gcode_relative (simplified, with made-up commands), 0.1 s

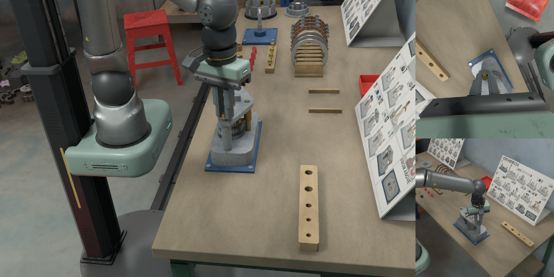R 389 -226 142, 0 0 -100, -90 44 0, 13. Camera 550 -1071 638, -20 81 -55, 98 18 -9

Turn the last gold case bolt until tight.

G91 G1 X0.0 Y0.0 Z0.0 A0.0 B0.0 C-12.0 S0.1
